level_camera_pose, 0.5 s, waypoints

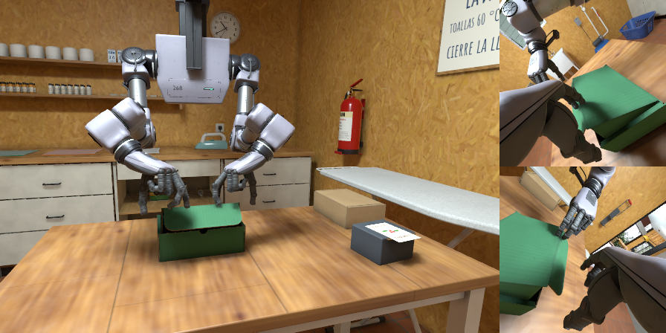R -197 220 690, 16 97 -19, 99 -17 -2, 69, tips 15 -3 124, 25 97 126, 5 64 119, -11 40 66, -27 38 59. L -35 234 801, -6 99 -13, 95 9 29, 82, tips 15 2 124, 25 -95 125, 5 -95 125, -11 -40 66, -27 -37 59. Base. Camera 380, 0 17 98, 100 -2 0
R451555422516597481599483498069t500500500i500500500m500500500r500500500l500500500 L491559450494599487595509529082t500500500i500500500m500500500r500500500l500500500 B500500500

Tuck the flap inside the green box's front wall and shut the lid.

R452554427520596482597483515062m500486492l500500499 L490554453499596473596509527082i500501500m500500501r500499499l500500499
